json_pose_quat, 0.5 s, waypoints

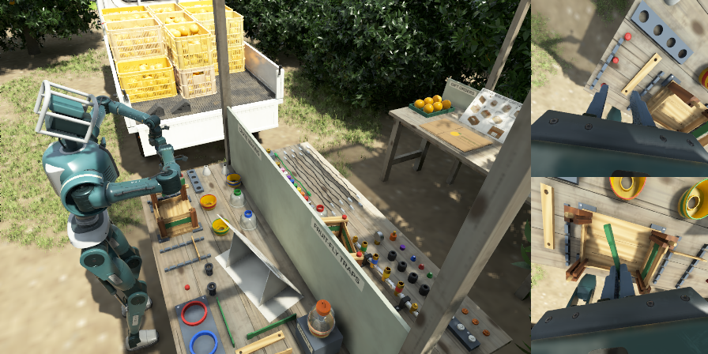R 390 -2 220, -1 -1 -100, 46 -89 0, 5. L 387 328 215, 0 0 -100, 37 -93 0, 40. Base. Camera 268 -1409 1297, 33 72 -61, 91 -41 0
{"right": {"position": [0.390, -0.002, 0.220], "rotation": [0.004, 0.972, 0.236, -0.007], "gripper": 0.005}, "left": {"position": [0.387, 0.328, 0.215], "rotation": [0.002, -0.982, -0.189, -0.003], "gripper": 0.040}, "base": [0.000, 0.000, 0.000]}

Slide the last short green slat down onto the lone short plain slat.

{"right": {"position": [0.368, 0.116, 0.174], "rotation": [0.003, 1.000, -0.002, -0.002], "gripper": 0.000}, "left": {"rotation": [0.001, -0.982, -0.189, -0.003]}}
